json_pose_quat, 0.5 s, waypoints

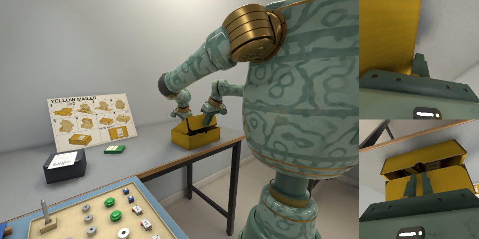R 420 58 126, 40 5 -92, -14 99 -1, 15. L 586 99 68, 27 -21 -94, 96 11 25, 0. Base. Camera -272 592 374, 85 -46 -25, -47 -88 -1
{"right": {"position": [0.420, 0.058, 0.126], "rotation": [0.204, -0.068, 0.977, 0.010], "gripper": 0.015}, "left": {"position": [0.586, 0.099, 0.068], "rotation": [0.170, 0.666, 0.726, 0.013], "gripper": 0.000}, "base": [0.000, 0.000, 0.000]}

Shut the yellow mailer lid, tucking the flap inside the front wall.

{"right": {"position": [0.419, 0.058, 0.103], "rotation": [0.105, -0.067, 0.992, 0.004]}, "left": {"position": [0.587, 0.099, 0.070], "rotation": [0.239, 0.659, 0.707, 0.087]}}
